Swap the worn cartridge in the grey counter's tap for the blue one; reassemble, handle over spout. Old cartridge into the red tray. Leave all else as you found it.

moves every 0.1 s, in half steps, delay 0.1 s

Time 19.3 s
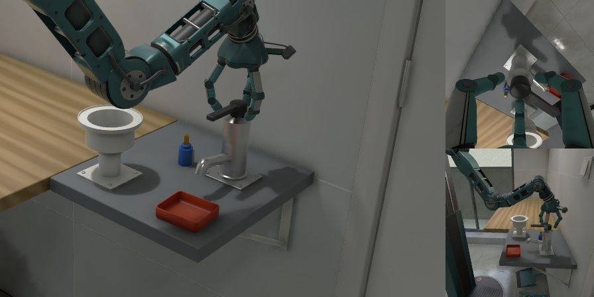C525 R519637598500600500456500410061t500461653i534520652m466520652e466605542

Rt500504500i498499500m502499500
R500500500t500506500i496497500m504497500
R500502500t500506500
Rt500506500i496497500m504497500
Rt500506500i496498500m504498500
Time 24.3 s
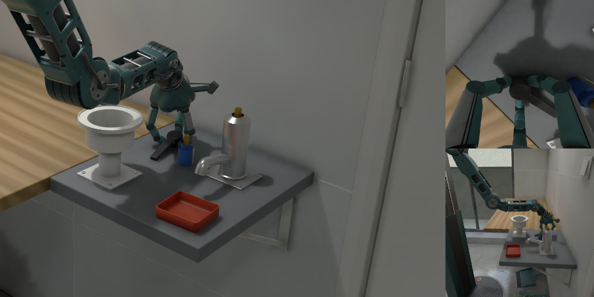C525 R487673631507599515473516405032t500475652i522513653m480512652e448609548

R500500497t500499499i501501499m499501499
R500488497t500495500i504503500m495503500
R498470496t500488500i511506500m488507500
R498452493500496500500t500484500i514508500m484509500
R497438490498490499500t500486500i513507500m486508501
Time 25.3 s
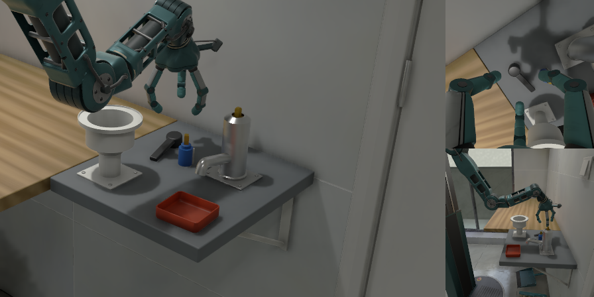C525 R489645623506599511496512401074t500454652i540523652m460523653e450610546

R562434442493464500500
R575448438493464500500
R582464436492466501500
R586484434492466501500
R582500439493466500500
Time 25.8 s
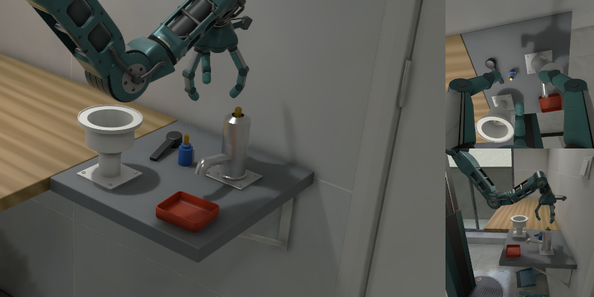C525 R508631607503600507529506404075t500454652i540523652m460523653e465603546

R560524455494466501500
R537544473493466502500
R515556489493466502500
R504556498494470501500
R499540502496476499500
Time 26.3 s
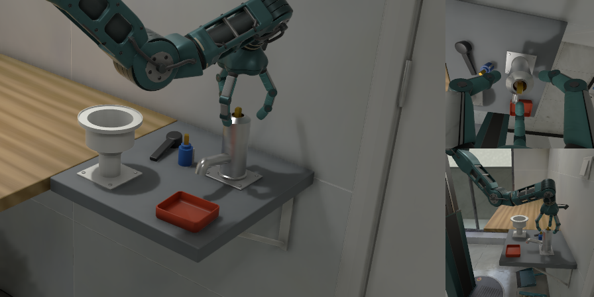C525 R520641598500600502558501418075t500454652i540523652m460523653e477597545

R499522502497484500500
R500508500500492500500
hold
hold
hold
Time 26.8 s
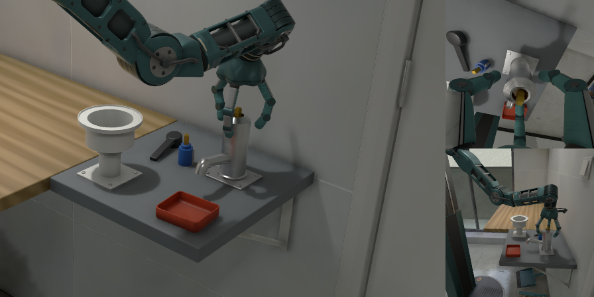C525 R520646598500600500566500425075t500454652i540523652m460523653e478595546

Rt500503500i498499500m503499500
R500502500t500505500i496498500m504497500
Ri496498500
R500502500t500505500i496497500m505497500
Rt500505500i496497500m505497500
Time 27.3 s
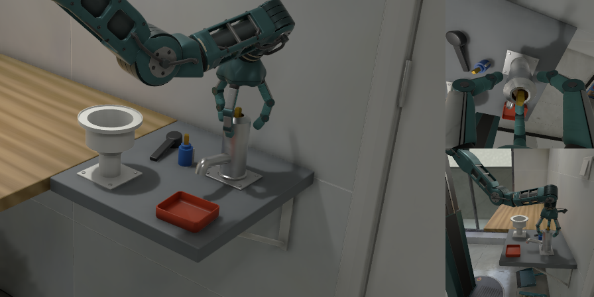C525 R519646598500600500566500425067t500458652i537521652m464521653e478595546

Rt500505500i496497500m505497500
Rt500504500i496497500m505497500
Rt500504500i496497500m505497500
Rt500504500i496497500m505497500
Rt500504500i499499500m501500500
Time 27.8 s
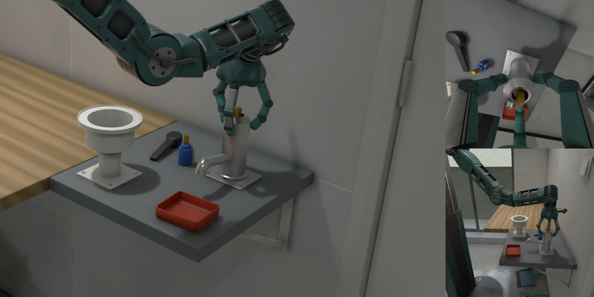C525 R519646598500600500566500425053t500465652i531518653m470517653e478595546

Rt500512496i484491494m516491493
Rt500525489i468482483m532482482
Rt500534483i458476472m542476471
R500498500
R500486500t500532484
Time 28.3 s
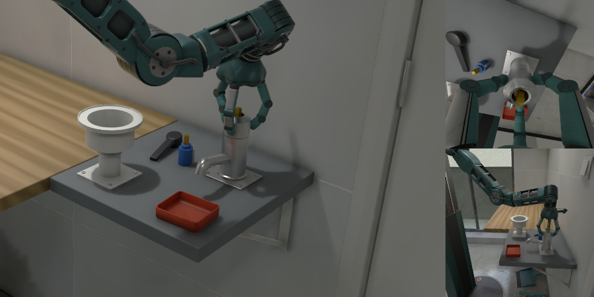C525 R520646598500600500566500425048t500468651i529516652m472516652e478595546

R500474500i460477474
R500464500
R500460500
R500456500
R498454499
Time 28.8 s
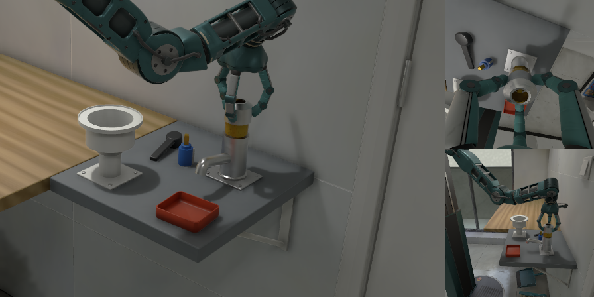C525 R520638598500600500566500425047t500469651i529516652m472516652e479594546

R497454500500502500500
R494458498500504500500
R486472495499508502500
R474486491499514502500
R457498488500516500500
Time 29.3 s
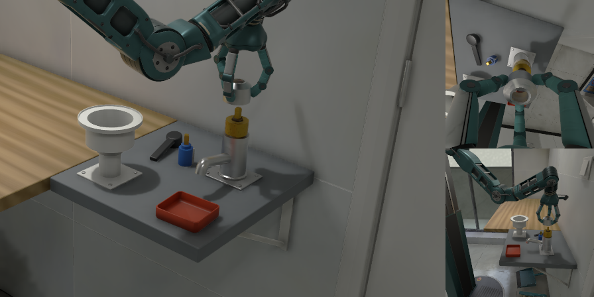C525 R517627597500600500562500421047t500469651i529516652m472516652e479593547

R441510482500516500500
R429530478500508500500
R425546477500496500500
R434556479499484502500
R444564481499478502500
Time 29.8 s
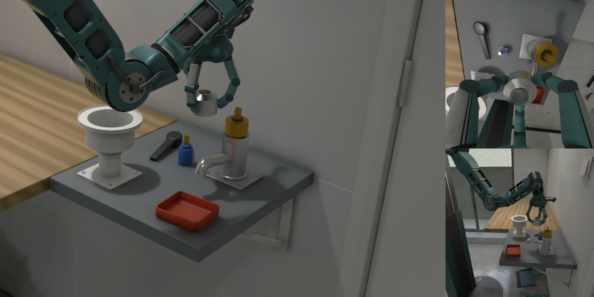C525 R500634592500600501558500418047t500469651i529516652m472516652e466605541

R452574485500480500500
R459584488500484500500i459478473m541477472
R467592491i459478473m541477472
R476592492500496500500i459478474m541477472
R486578495i459478474m541477472
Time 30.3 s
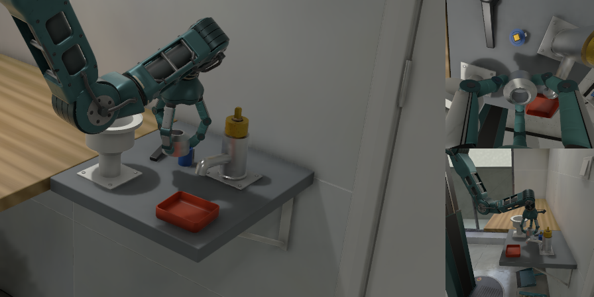C525 R489657588500600500568500427047t500469651i529516652m472516652e454613533

R494562498500498500500i459478474m541477472
R498546499i459478474m541477472
R500532500i459478474m541477472
R500520500i459478474m541477472
R500512500i459478474m541477472
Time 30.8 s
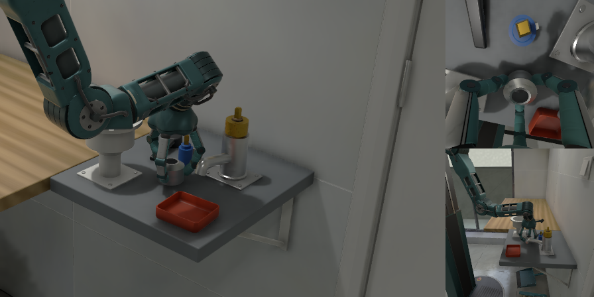C525 R487671588500600500569500428047t500469651i528516652m472516652e451615531

Ri459479473m541477472
Ri459479473m542477472
Ri459479473m542477472
Ri459479474m542477472
Rt500525490i467483483m533482482
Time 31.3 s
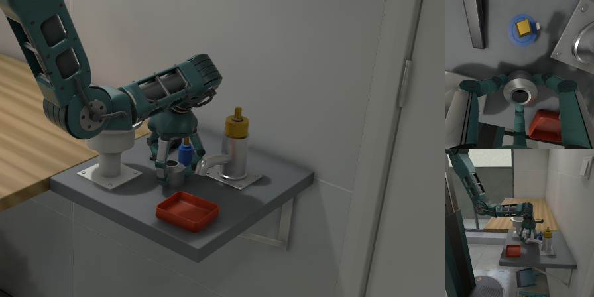C525 R487671588500600500569500428047t500469651i529516652m472516652e451615531

Rt500509497i488494496m512493496
R498500499t500499500i500500501m500500501
Rt500499500i501500500m499500500
Rt500499500i501501500m499501500
Rt500499499i501501499m499501499
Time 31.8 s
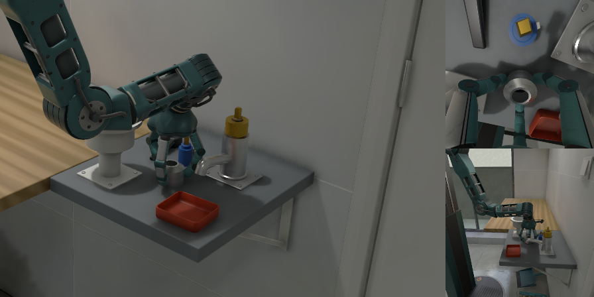C525 R487671588500600500569500428052t500466652i531518652m470517653e451615531

Rt500495500i504502500m495503500
R500494500500506500500t500491501i506504500m493504500
R500486500500512500500t500493501
R500474500500520500500i503502500m497502500
R500466500500528500500
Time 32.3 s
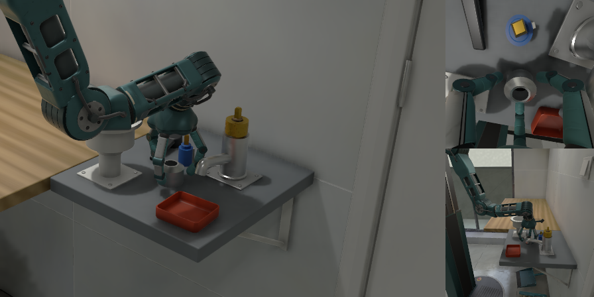C525 R487669588500600500565500424067t500458652i536521652m463521652e450615530

R500458500500532500500
R502452501500534500500
R508442503500536500500
R515432503500536500500
R527430507500534500500
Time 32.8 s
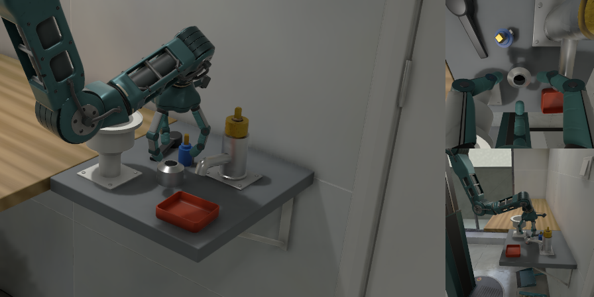C525 R488656588500600500537500407068t500458652i537521652m463521652e448616528

R538434513500534500500
R548440515500536500500
R557448517500536500500
R563456519500534500500
R565462520498534499500
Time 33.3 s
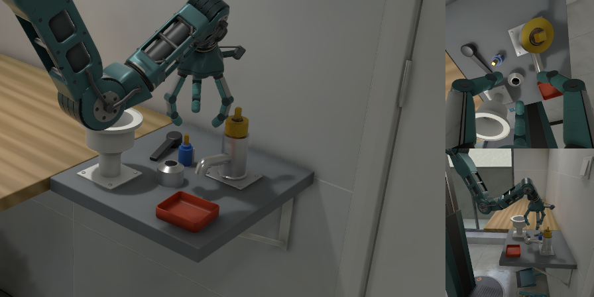C525 R501639592500600500505500400068t500458652i537521652m463521652e456612534

R568472522498536499500
R569482524500536500500
R559494518501534498500
R543508512501534498500
R521530505500534500500
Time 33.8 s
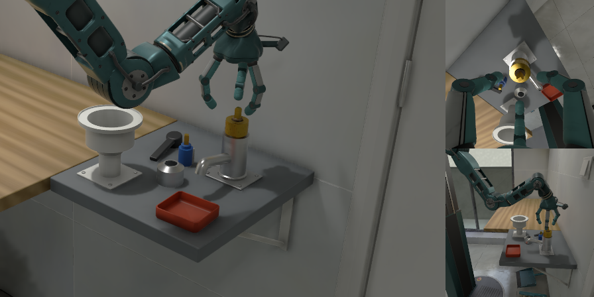C525 R518634597499600500472500404068t500458652i537521652m463521652e467605542

R506546502500534497500
R498548499500534497500
R497538500501532498500
R499524502500524500500
R500514500500514500500
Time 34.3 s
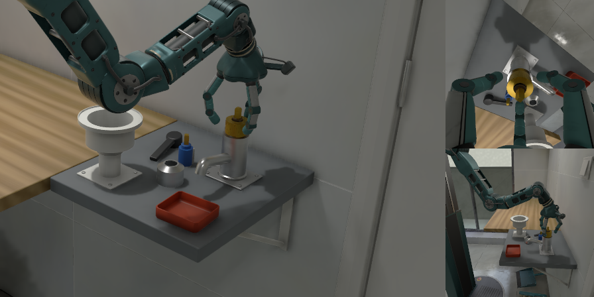C525 R519645598500600500444500417068t500458652i537521652m463521652e463607541

R502504501501506498500
R500500500
R498498499500500500500
hold
R500500500t500502500i498499500m502499500
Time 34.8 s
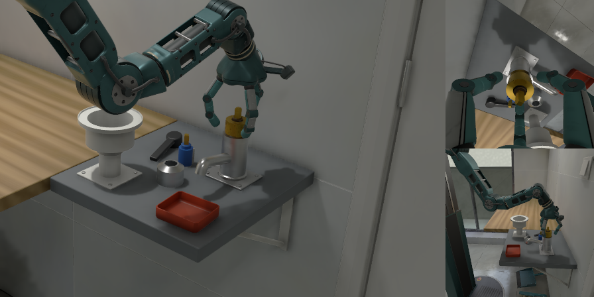C525 R519646598500600500440500420068t500458652i537521652m463521652e462607541

R500502500t500505500i496498500m504498500
R500502500
R500502500t500505500i496498500m504498500
Rt500504500i496498500m504498500
Rt500504500i496498500m504498500
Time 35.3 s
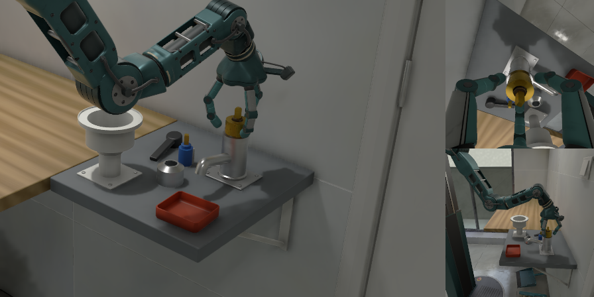C525 R520646598500600500440500420058t500464652i533519652m467519652e462607541

Rt500504500i496498500m504498500
Rt500504500i496498500m504498500
Rt500504500i496498500m504498500
Rt500504500i496498500m504498500
Rt500504500i496498500m504498500
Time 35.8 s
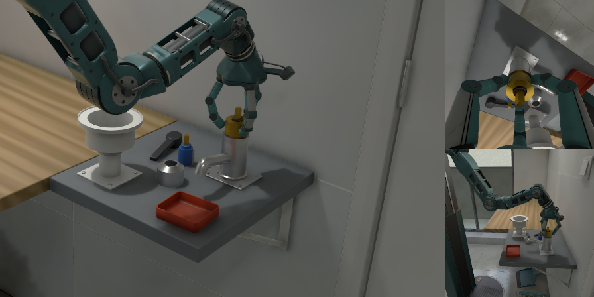C525 R520646598500600500440500420045t500470652i527516652m473516652e462607541

Rt500499500i501500500m504498500
Rt500512496i485491494m515491494
Rt500525488i469482482m530483482
Rt500535481i459476471m539477471
Ri460477471
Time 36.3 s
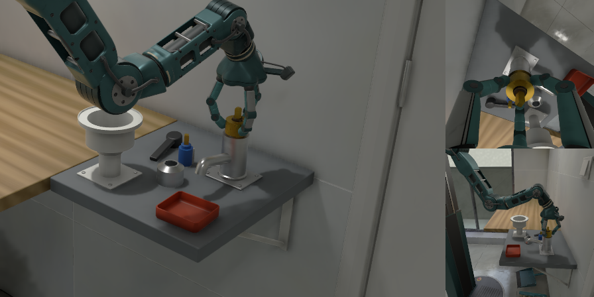C525 R520646598500600500440500420040t500472652i525515652m476514652e462607541

R498498499500496500500t500532482
R498498499500468500500
R498498499500436500500
R500498497500414500500
R500498497500404500500
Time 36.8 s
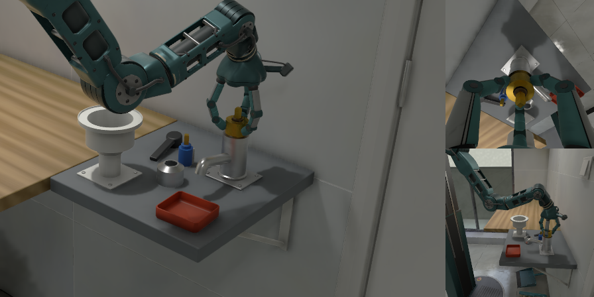C525 R520646598500600500468500405039t500473651i525515652m476514652e464606541

R501498498500400500500
R501498498500400500500
R501500498502400501500
R501500498500400503500
R500498500499408502500
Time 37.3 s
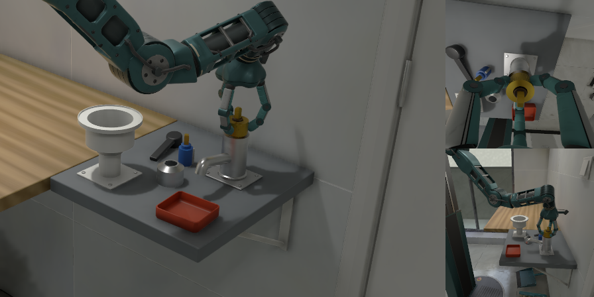C525 R519646598500600500558500418039t500473651i525514652m476514652e475598544

R500498500500422500500
R500498500500454500500
R500498500500484500500
hold
hold
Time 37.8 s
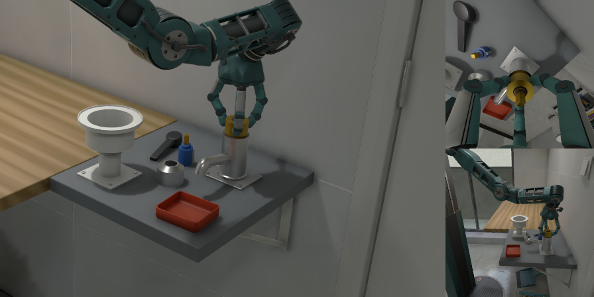C525 R519646598500600500588500453039t500473651i525515652m476514652e482589550

R502494501t500524488i468482481m531483481
R504488501t500509497i488493496m512493496
Rt500499500i500500501m500500501
R502490501500506500500t500499500i501501500m499500500
R502492501500536500500t500499499i501501499m499500499
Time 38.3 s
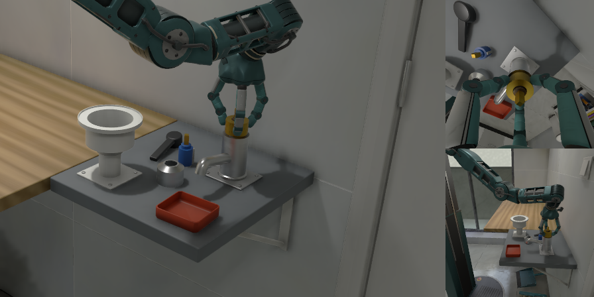C525 R520645598500600500588500452043t500470652i526515653m474515653e482589550

R501498498500570500500t500499499i502501499m500500498
R501500498500586500500t500495500i505503500m496502499
R502502497500582500500t500488501i510506501m489506500
R517502483500550500500t500482501i514508501m485509501
R535500466501518498500t500482500i516509500m484509500
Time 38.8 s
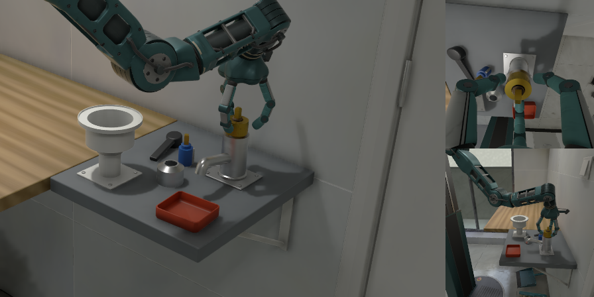C525 R521645597500600499543500410061t500461652i533519652m466519652e476597544

R543500457t500483500i516509500m485509500
R540502460t500483500i516509500m485509500
R507500473t500485500i513508500m487508500
R471500486t500491500
R453500483499498502500t500495500
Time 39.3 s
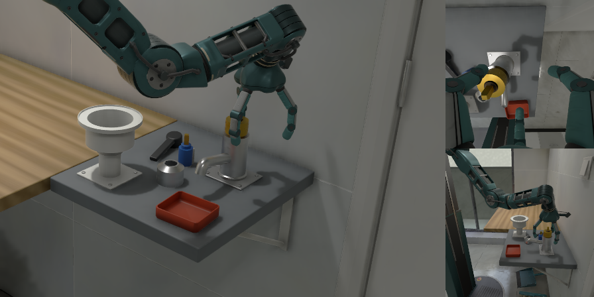C525 R527645589500600500540500408117t500429652i556533653m444533653e479598540

R458498469t500499500
R476498458t500502500
R497500453t500503500
R519502457t500504500
R536502464t500506501
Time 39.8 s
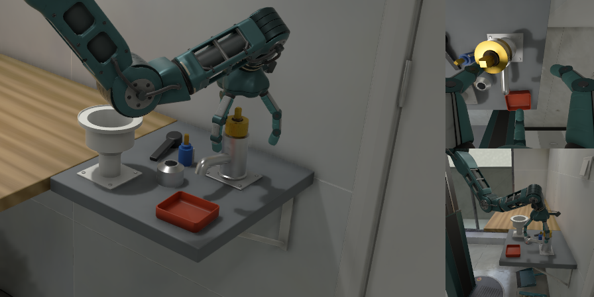C525 R520645580500600500541500409124t500424651i558534653m441534653e472605534

R551498481t500508502
R562498500t500508502
R563500526t500505501
R547504544
R521502553t500497499
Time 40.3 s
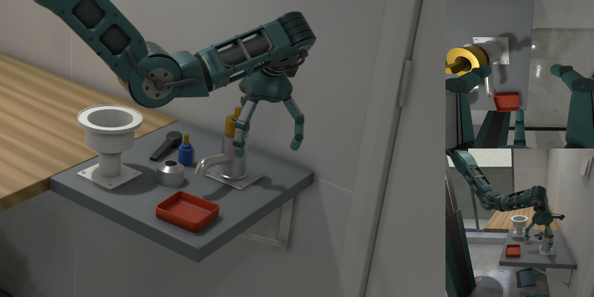C525 R532644577499600500541501409115t500437653i559534653m441534653e480599534

R496498554t500496499
R474496543t500495499
R460496531t500494499
R448500514t500493499
R445502494
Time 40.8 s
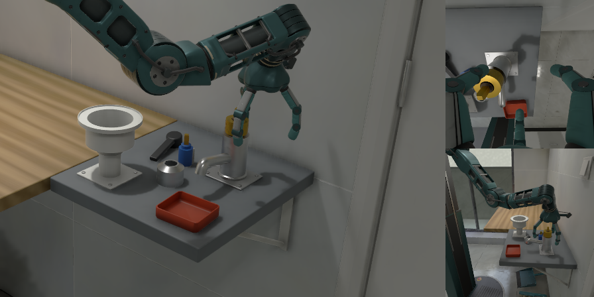C525 R529644589500600500539500408120t500430652i559534653m441534653e480597540

R455500477
R468498462
R490500453t500502501
R510500453t500503501
R530500462
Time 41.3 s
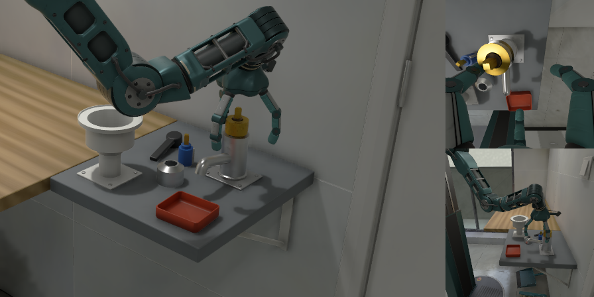C525 R520644581500600500541500409123t500426652i559534653m441534653e472605534

R544500473t500506501
R558498493t500507502
R564498514t500506501
R554502537
R533504549t500497500
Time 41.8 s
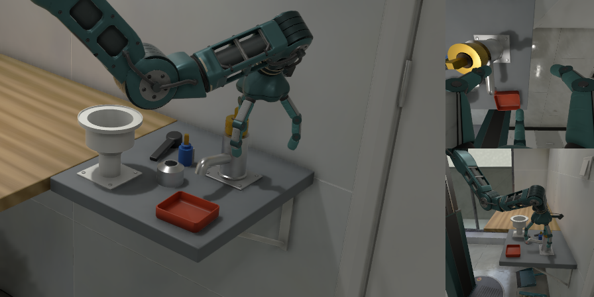C525 R531644576499600500542501409116t500436653i559534653m441534653e479600533

R505500554t500495499
R482496549t500494499
R463496537t500493499
R452496525t500492499
R446500503t500495499
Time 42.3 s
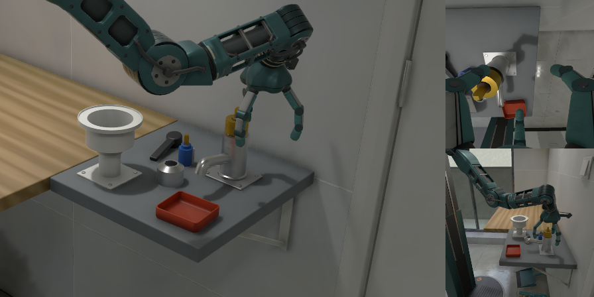C525 R530644588500600500539500408119t500431653i559534653m441534653e481596540

R449500485
R464498468t500501500
R482498457t500502500
R503500452t500503501
R520502455t500505501
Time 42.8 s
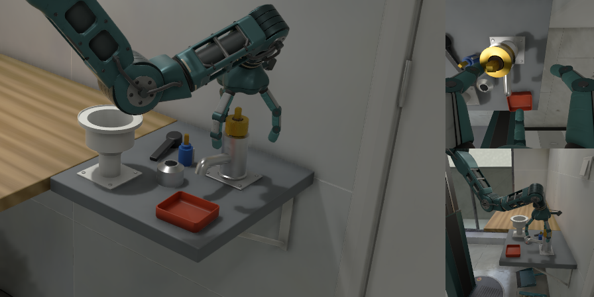C525 R520644582500600500541500409122t500426652i559534653m441534653e472604535

R539500467t500507501
R553500482t500509501
R561500505t500507501
R560502527
R541502545
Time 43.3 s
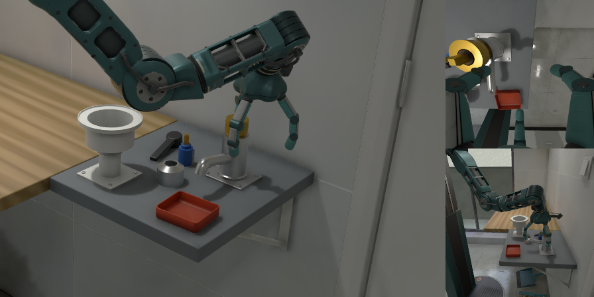C525 R529644576499600500542501409116t500436653i559534653m441534653e478601533

R517500552t500497500
R491496550t500496500
R471496543t500495499
R457498528t500493499
R446500513t500493499
